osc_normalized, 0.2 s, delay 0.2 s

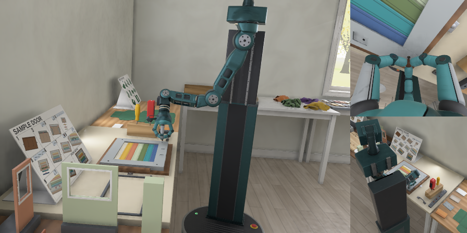R 230 -367 853, 0 0 -100, -97 -26 0, 9, tips 0 -13 135, 11 6 135, -11 7 135. Base. Camera 1743 135 1379, -93 -27 -24, -29 95 7

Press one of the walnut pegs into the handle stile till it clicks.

[-0.001, -0.001, -0.031, 0.000, 0.000, 0.000, 1.00, 0.000, 0.000, 0.000, 0.000, 0.000, 0.000, 0.000, 0.000, 0.000, 0.000, 0.000, 0.000]
